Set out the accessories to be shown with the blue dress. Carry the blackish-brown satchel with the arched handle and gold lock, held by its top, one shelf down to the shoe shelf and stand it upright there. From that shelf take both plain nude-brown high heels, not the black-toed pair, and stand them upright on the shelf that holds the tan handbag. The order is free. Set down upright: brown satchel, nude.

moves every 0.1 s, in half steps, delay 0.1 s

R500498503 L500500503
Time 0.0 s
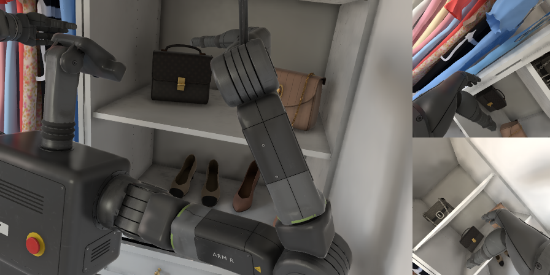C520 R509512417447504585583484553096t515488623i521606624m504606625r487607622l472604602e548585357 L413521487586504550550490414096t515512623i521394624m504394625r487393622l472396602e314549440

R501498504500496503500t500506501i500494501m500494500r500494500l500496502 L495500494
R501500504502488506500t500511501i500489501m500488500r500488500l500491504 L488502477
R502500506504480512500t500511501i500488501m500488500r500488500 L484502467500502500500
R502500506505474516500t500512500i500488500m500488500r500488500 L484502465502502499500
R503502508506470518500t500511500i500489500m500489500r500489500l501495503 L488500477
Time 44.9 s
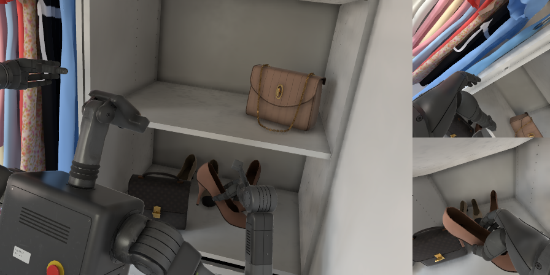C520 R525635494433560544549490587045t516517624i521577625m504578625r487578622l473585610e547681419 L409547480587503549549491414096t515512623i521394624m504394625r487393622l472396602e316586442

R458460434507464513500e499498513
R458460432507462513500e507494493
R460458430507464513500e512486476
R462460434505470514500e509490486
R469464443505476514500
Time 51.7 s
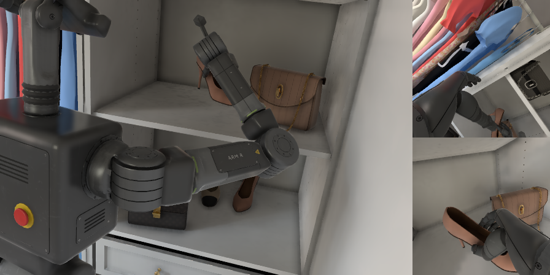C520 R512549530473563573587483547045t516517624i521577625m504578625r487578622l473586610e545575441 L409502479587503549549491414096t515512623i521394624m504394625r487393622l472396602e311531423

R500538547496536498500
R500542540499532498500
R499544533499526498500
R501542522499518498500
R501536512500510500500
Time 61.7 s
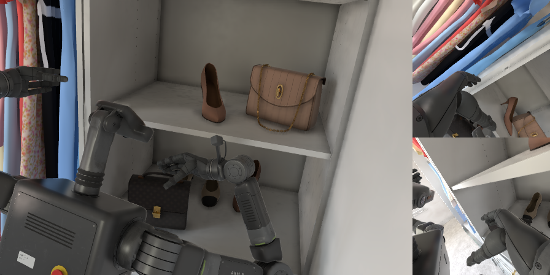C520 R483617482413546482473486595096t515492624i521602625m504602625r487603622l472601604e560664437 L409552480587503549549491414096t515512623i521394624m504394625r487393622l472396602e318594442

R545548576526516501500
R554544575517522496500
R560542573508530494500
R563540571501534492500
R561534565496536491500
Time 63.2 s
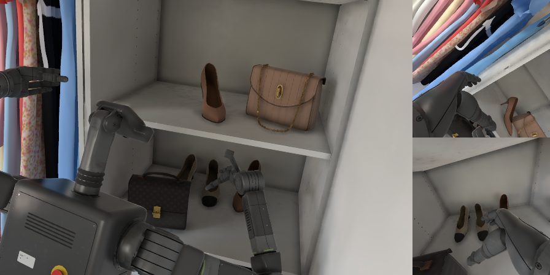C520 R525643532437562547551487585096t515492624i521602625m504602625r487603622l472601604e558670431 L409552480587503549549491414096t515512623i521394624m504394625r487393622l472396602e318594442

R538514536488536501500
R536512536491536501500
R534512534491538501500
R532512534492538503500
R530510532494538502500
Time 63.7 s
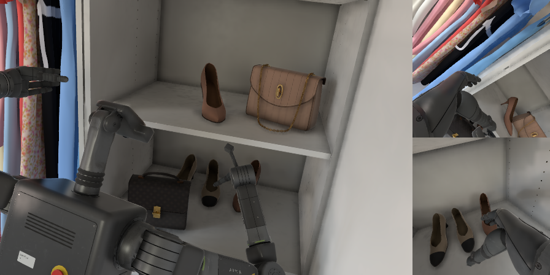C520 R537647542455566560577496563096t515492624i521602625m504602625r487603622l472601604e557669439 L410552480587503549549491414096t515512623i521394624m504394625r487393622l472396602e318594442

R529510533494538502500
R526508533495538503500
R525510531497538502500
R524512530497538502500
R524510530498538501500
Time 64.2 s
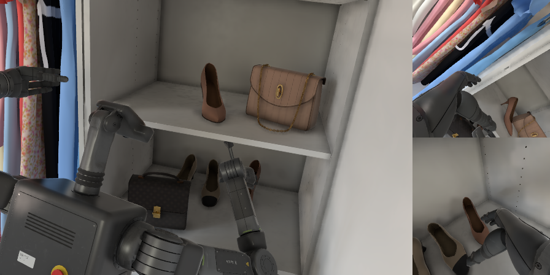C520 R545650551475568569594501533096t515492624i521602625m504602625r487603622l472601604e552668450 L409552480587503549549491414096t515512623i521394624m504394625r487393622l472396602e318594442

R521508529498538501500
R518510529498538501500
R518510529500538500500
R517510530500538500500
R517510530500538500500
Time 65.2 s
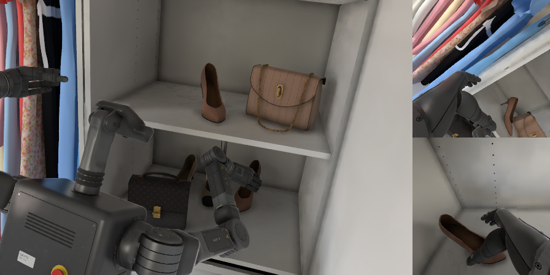C520 R556657568523569569595501468096t515492624i521602625m504602625r487603622l472601604e535662475 L409552480587503549549491414096t515512623i521394624m504394625r487393622l472396602e318594442

R510514520500514497500
R504506509502506499500
R501500502
hold
hold
R500498497
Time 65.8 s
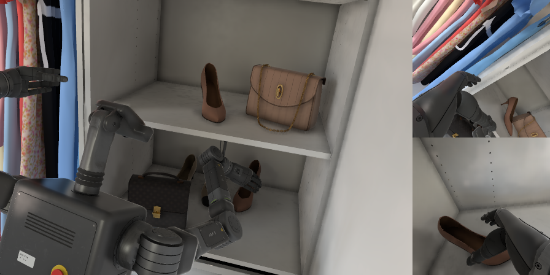C520 R558660572532568566590500457096t515492624i521602625m504602625r487603622l472601604e530659480 L409552480587503549549491414096t515512623i521394624m504394625r487393622l472396602e318594442

hold
R502498496
R504498495
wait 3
R505512514t500505500i500495500m500495500r500496500l500496502
R511528529
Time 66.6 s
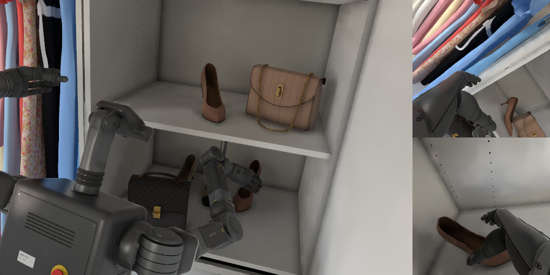C520 R559660572532568566590500457096t515492624i521602625m504602625r487603622l472601604e530659480 L409552480587503549549491414096t515512623i521394624m504394625r487393622l472396602e318594442

R513534535500502500500i500496500r500496500
R513530532t499504500i500496500m500495500r500496500l500498501
R511524526t499505500i500495500m500495500r500496500l500498501
R508518519t500505500m500495500r500496500l500498501
R504508509t500505500i500496500m500495500r500495500l500496502
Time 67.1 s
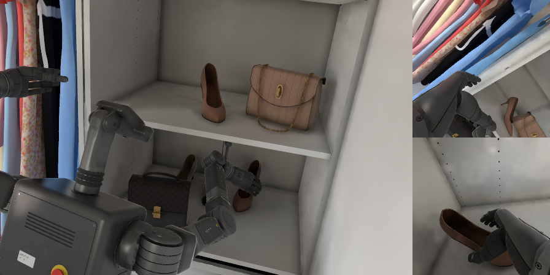C520 R562668580532568566590500456080t515499624i521594626m504595625r487596622l472597606e524657484 L409552480587503549549491414096t515512623i521394624m504394625r487393622l472396602e318594442

Rt500504500i500496500m500495500r500495500l500496502
Rt500505500i500496500m500495500r500495500l501496502
Ri500496500m500495500r500495500l501496501
Rt500504500i500496500m500495500r500495500l500495501
Rt500504500i500496500m500495500r500495500l500494501
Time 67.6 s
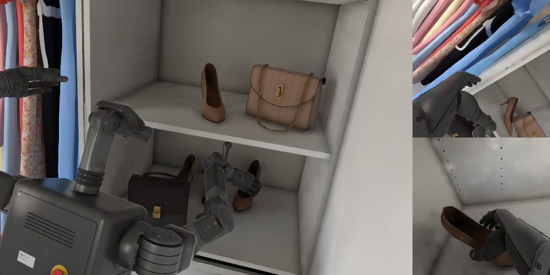C520 R563670582532568566590500456067t515506624i521588626m504587625r487589622l473591609e523656485 L409552480587503549549491414096t515512623i521394624m504394625r487393622l472396602e318594442

Rt500504500i500496500m500495500r500495500l500494500
Rt500504500i500495500m500495500r500495500l500495500
Rt500504500i500495500m500495500r500495500l500496500
Rt500499500i500495500m500500499r500501500l500495500
Ri500495500m500501500r500501500
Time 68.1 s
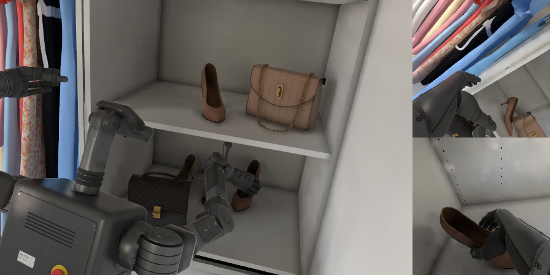C520 R563670582532568566590500456056t515510624i521581626m504581626r487583622l473582609e523656485 L409552480587503549549491414096t515512623i521394624m504394625r487393622l472396602e318594442

Ri500495500l500496500
Ri500495500l500501500
Rt501518498i500492499m500495499r500498500l500499500
Rt502537493i500484497m500490498r500496499l500499500
Rt504550484i499476493m500486496r500493499l500498500
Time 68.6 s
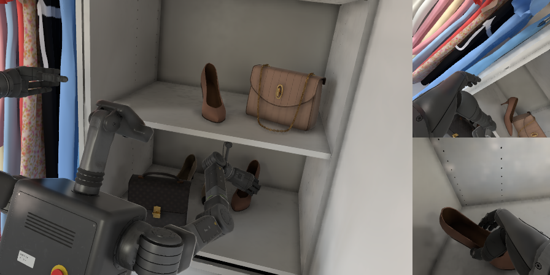C520 R563670582532568566590500456053t515511624i521576626m504580625r487583622l473579609e523656485 L409552480587503549549491414096t515512623i521394624m504394625r487393622l472396602e318594442

Rt504547485i499475493m500488497r500493499l500497500
Rt504547483i499471491m501484496
Rt503545484r501493500l500496500
Rl501496500
Ri500471492m500486497r501494499
hold
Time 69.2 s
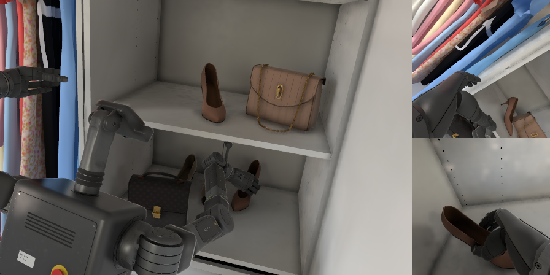C520 R563670582532568566590500456046t516515624i521575625m504577625r488579622l472576609e523656485 L409552480587503549549491414096t515512623i521394624m504394625r487393622l472396602e318594442

Rt502546483i499473492r500494499
R500494497
R499482491498498501500
R497468482500496503500
R494454465499488506500
R490450445497480507500e557520456
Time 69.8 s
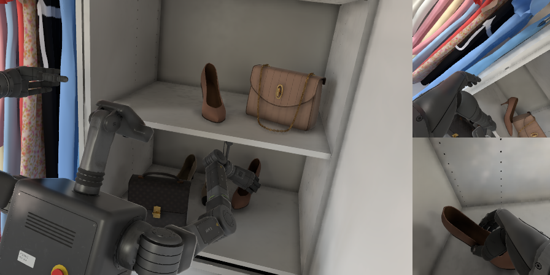C520 R562666580530569566591501458046t516515624i520575625m503577625r487578621l473575609e525656484 L409552480587503549549491414096t515512623i521394624m504394625r487393622l472396602e318594442

R489454429497472510500e569526441
R486464422497466510500e565530436
R485470420497462510500e558530434
R484474426496462508500e551524437
R483478428497462507500e545520439
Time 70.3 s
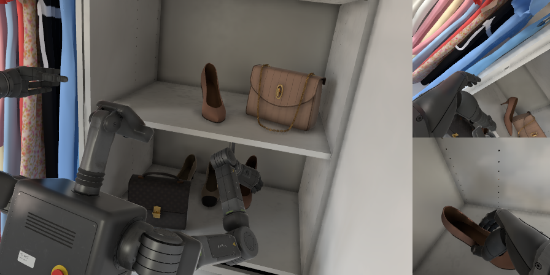C520 R557656561505572570599508485046t516515624i520575625m503577625r487578621l473575609e541664469 L409552480587503549549491413096t515512623i521394624m504394625r487393622l472396602e318594442

R482480430499462506500t501546483l500497500e541518436
R482482434501462504500e535516438
R482482437501462504500e530514439
R481484440502462506500e527512439
R480484441503462505500
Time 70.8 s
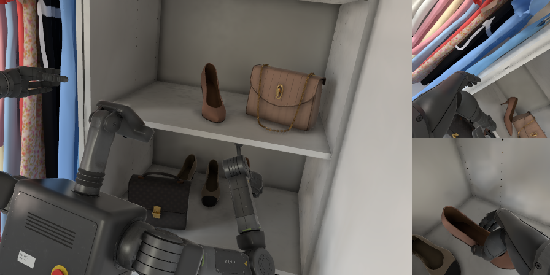C520 R552652544478572566597512519046t516515624i520574625m503577625r487578621l472575609e551668452 L409552480587503549549491413096t515512623i521394624m504394625r487393622l472396602e318594442

R479486444505462504500
R480486445505462504500
R480486448506464505500t500546483l501497500
R477486447508464504500
R476486449508462504500
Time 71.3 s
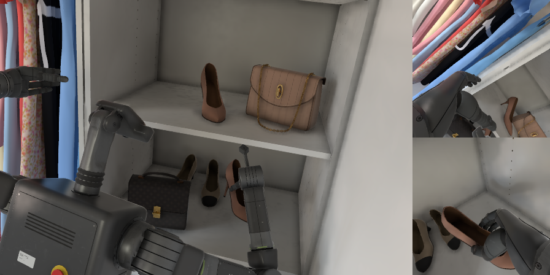C520 R545649529454567558585514551046t515515624i520574625m503577625r487578621l472575609e556672437 L410552480587503549549491413096t515512623i521394624m504394625r487393622l472396602e318594442

R476486449509464506500
R474486447509464506500
R472486447507464507500
R469486446509464509500
R468486444510464507500
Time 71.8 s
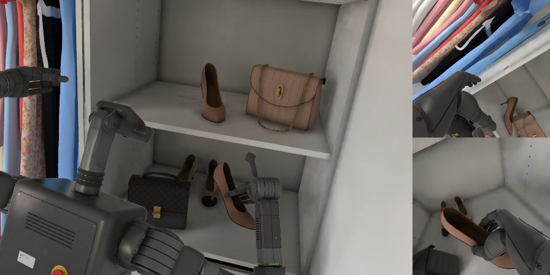C520 R538645514433560544562512578046t515515624i520574625m503577625r487578621l472575609e557675425 L410552480587503549549491413096t515512623i521394624m504394625r487393622l472396602e318594442

R466486443510464507500
R462486441509464509500
R459486439509464509500
R457486437509464509500
R453486435510466510500e484526494
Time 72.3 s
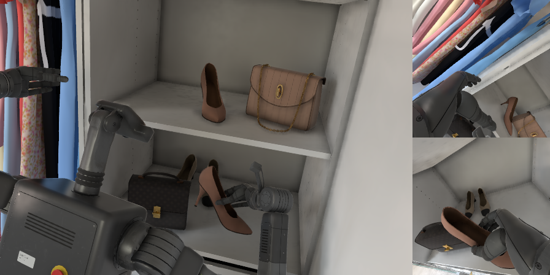C520 R527642498417551525533508594046t515515624i520574625m503577625r487578621l472575609e554680418 L410552480587503549549491413096t515512623i521394624m504394625r487393622l472396602e318594442

R449484428508464511500e480530497
R444484425508464511500
R440482420510466510500
R441484421508468511500
R446484428507472510500
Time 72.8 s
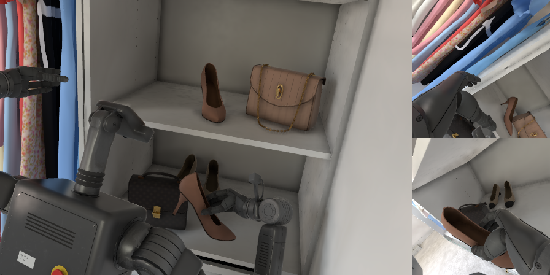C520 R513638477409541502502500600046t515515624i520574625m503577625r487578621l472575609e549687416 L410552480587503549549491414096t515512623i521394624m504394625r487393622l472396602e318594442

R454488442506478508500e480522502
R465492458503484505500
R482494478
hold
hold
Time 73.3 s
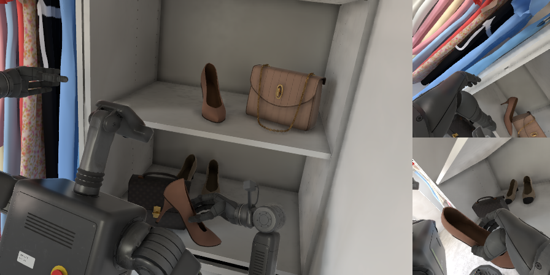C520 R504636465408537490487496599046t515515624i520574625m503577625r487578621l472575609e545691415 L409552480587503549549491414096t515512623i521394624m504394625r487393622l472396602e318594442

hold
R498498501501500502500
hold
R498490497e504486485 L498492497e498494497
R498476497e508464467 L495478493502500499500e495480489
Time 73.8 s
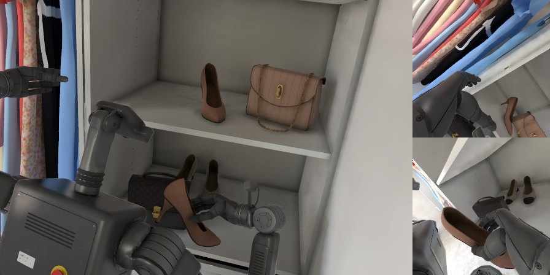C520 R504636465407536490487495599046t515515624i520574625m503577625r487578621l472575609e545692415 L409552480587503549549491414096t515512623i521394624m504394625r487393622l472396602e318594442

R497462495502500499500e505446459 L493466490e492464481
R497454495502500499500e500438463 L494458492e489452478
R498448497e503432466 L496450495e491444477
R500446500e503430470 L499448498500500500500e494442477
R500450500500500500500e500436476 L498452501e492444479
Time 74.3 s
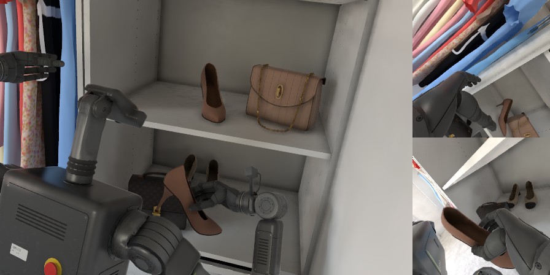C520 R503624464408537490487495599046t515515624i520574625m503577625r487578621l472575609e547678406 L408540477587502549549492413096t515512623i521394624m504394625r487393622l472396602e316584437

R501454502m501487497l500497500e496442478 L500456503e492446481
R500456503e496444481 L500456503e491446481
R500460503e493448483 L500460503e491448481
R498460501e493448483 L500460503e491448481
R500458500e495446484 L500458503e493448483
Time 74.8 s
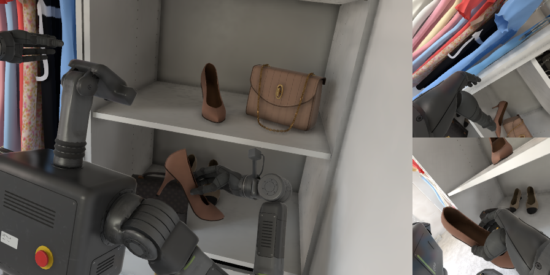C520 R504612464408537490487494599046t515515624i520574625m503577625r487578621l472575609e546662400 L408529477587502549549492413096t515512623i521394624m504394625r487393622l472396602e314569432

R501456502e498446484 L501458504e495448484
R501462504e496450488 L501462504e494450485
R501460504e496448488 L501460504e495448486
R501460504e498448487 L499460506e495448486
R500460503e498448487 L500460507e496448488
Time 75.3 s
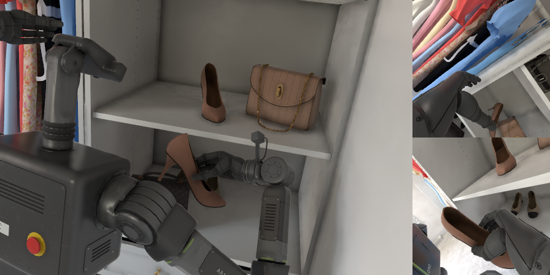C520 R504601464408537490487494599046t515515624i520574625m503577625r487578621l472575609e545648397 L409518478587502549549492413096t515512623i521394624m504394625r487393622l472396602e312555428

R501460504e498448487 L500460507e496448488
R501458504498500501500e499446488 L503458508e498446487
R501464504e498450487 L503464508498500501500e497448490
R501474504e495456484 L502474509e496452491
R501484504e497468485 L502484509e495470494
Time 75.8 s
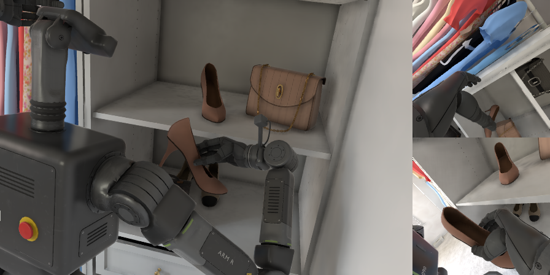C520 R504592464407536489487495599046t515515624i520574625m503577625r487578621l472575609e544634393 L409508479587503549549492413096t515512623i521394624m504394625r487393622l472396602e312541424

Le499488498
R501498504497500500500
R502496503
R501496502 L500498503
hold
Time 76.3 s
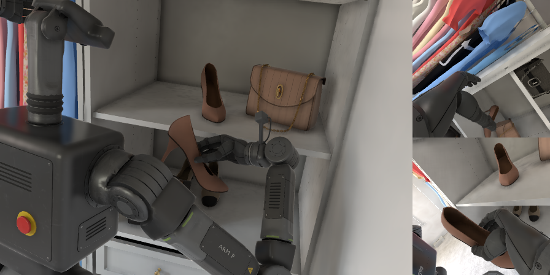C520 R504591465407536489487496599046t515515624i520574625m503577625r487578621l472575609e544630391 L409507479587503549549491413096t515512623i521394624m504394625r487393622l472396602e311537424

R497488500
R494466499499498498500
R492440499498496497500
R487416502495496494500
R481400511494500492500
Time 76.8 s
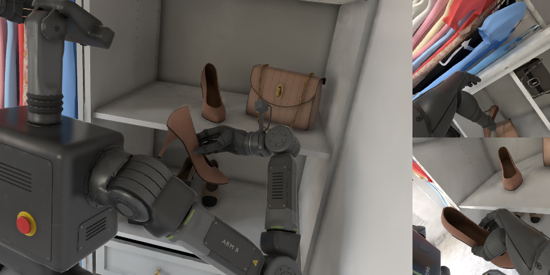C520 R503582464408538487485498599046t515515624i520574625m503577625r487578621l472575609e547626394 L409507479587503549549491413096t515512623i521394624m504394625r487393622l472396602e311537424

R476396525494508492500
R474400542496516491500
R471408559496524488500
R469420570497532490500
R470438577497536490500
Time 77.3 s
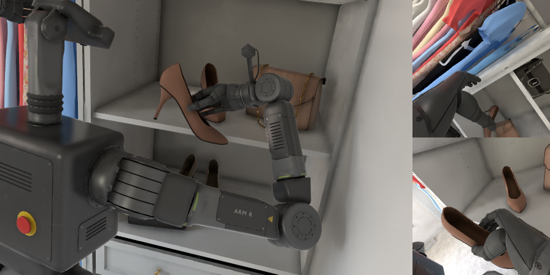C520 R496557474411546496497504600046t515515624i520574625m503577625r487579621l472575609e556603410 L409507479587503549549491414096t515512623i521394624m504394625r487393622l472396602e311537424

R471454579498538491500
R474466579500538490500
R475474578498538491500
R475482578498538491500
R478488578498540491500
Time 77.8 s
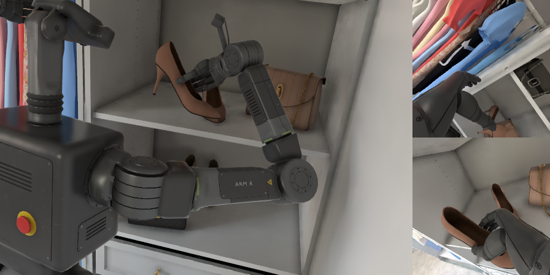C520 R489548495419554524531505595046t515515624i520574625m503577625r487579621l472575609e555585425 L409507479587503549549491414096t515512623i521394624m504394625r487393622l472396602e311537424

R478490578498540491500
R480494577497538492500
R479498575498538494500
R481502576498540494500
R483504575497538492500
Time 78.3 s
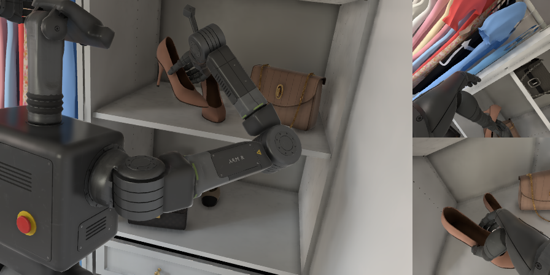C520 R484547516436560548563503578046t515515624i520574625m503577625r487579621l472575609e547573440 L409507480587503549549491414096t515512623i521394624m504394625r487393622l472396602e311537424

R485508573495538494500
R483514572496538495500
R485520571496538495500
R487528569496538495500
R490536564496536495500
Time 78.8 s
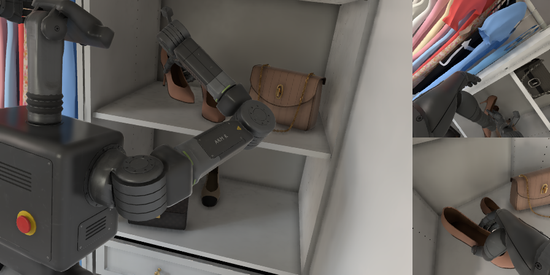C520 R481551536460565564586502552046t515515624i520574625m503577625r487579621l472575609e534564454 L409507480587503549549491414096t515512623i521394624m504394625r487393622l472396602e311537424

R492544553496530495500
R497546540498522497500e471492519
R499542523499514498500e489492505
R503534510500508500500e498500501
R502530503
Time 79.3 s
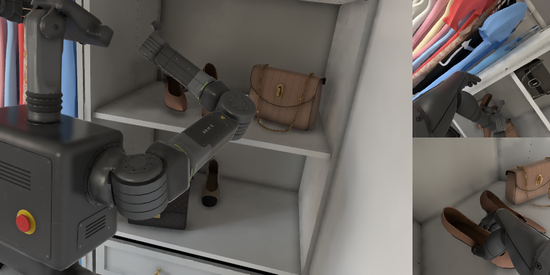C520 R480562548477568570595500532046t515515624i520574625m503577625r487579621l472575609e524562462 L409507480587503549549491413096t515512623i521394624m504394625r487393622l472396602e311537424

R501514502
hold
hold
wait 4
R506500501
hold
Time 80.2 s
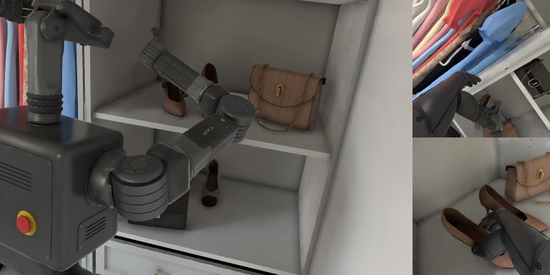C520 R480566548477568570595500532046t515515624i520574625m503577625r487579621l472575609e524564462 L409507480587503549549491413096t515512623i521394624m504394625r487393622l472396602e311537424

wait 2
Rt499530492i501484496m501492498r500497500l500498500
Rt500505500i500497500m500499500r500499500l500499500
Rt500499500i500501500m500501500r500501500l500501500
Rt500499500i499502500m500502500r500502500l500502500
Ri500502500m500502500r500502500l500503500
Rt500500499i500502500m500502500r500503500l500503500
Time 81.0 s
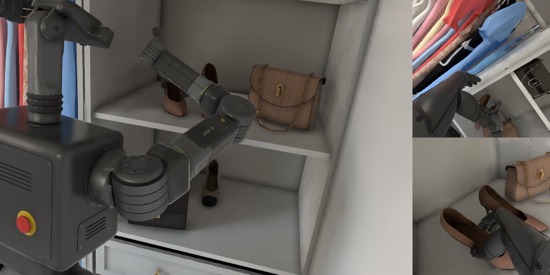C520 R480566548477568570595500532052t515511625i520576626m504579625r487580622l472576609e524564462 L409507480587503549549491413096t515512623i521394624m504394625r487393622l472396602e311537424

Rt500495499i500507500m500507500r500507500l500508500
Rt500491499i500514499m500514499r500512500l500512500
Rt500493500i500510500m500511500
Rt500498501i501505500m500504500r501504500
R505496496m500498500r501498500l500501500
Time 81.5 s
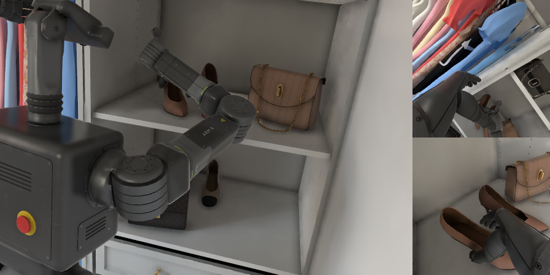C520 R480566548477568570595500532073t515503624i520589625m504592625r487592622l472590609e524564462 L409507480587503549549491413096t515512623i521394624m504394625r487393622l472396602e311537424

R508486487t500503500m500496500r500496500
R511474474t500502500i500499500r500497500
R516462461503500500500
R522454452504498502500
R529444441506494501500e540480463
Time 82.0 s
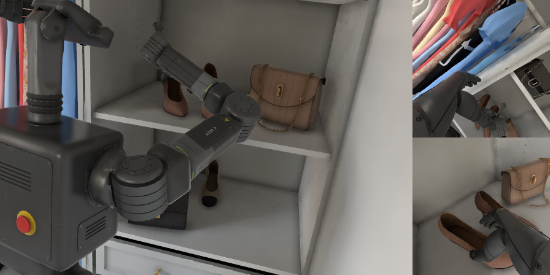C520 R482560542476567571595500532068t515505624i521588625m504588625r487589622l472590609e527562460 L409507480587503549549491413096t515512623i521394624m504394625r487393622l472396602e311537424

R535438437508492501500e543478454
R539434434511492504500e546484448
R539436434514490505500
R537442438514490505500
R534452448511490504500
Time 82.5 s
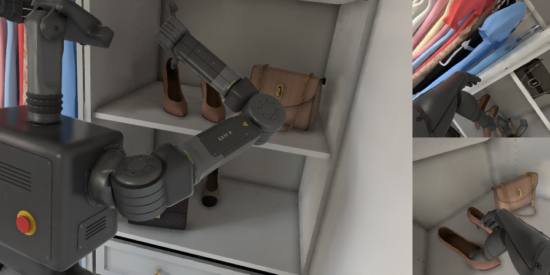C520 R491543525469559575592499539068t515505624i521588625m504588625r487589622l472590609e538558448 L409507479587503549549491413096t515512623i521394624m504394625r487393622l472396602e311537424

R528460460510492503500
R519472476507494502500
R510486490
hold
hold
